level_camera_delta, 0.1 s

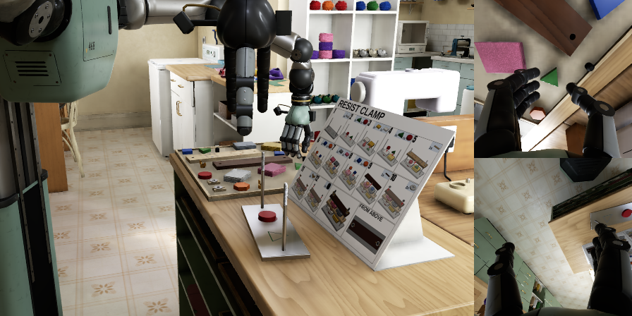R 12 119 625, 0 100 0, 5 0 100, 126, tips 0 -75 145, 23 74 147, 0 74 147, -23 74 147. L 197 395 1419, 0 100 0, 68 0 74, 43, tips 0 31 145, 23 -29 146, 0 -30 147, -23 -30 147. Base. Camera 461, 0 28 96, 100 0 0

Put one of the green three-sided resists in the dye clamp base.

R500500500500500500500t500500500i500500500m500500500r500500500 L499504500500500499499t500500500i500501500r500500500 B500500500
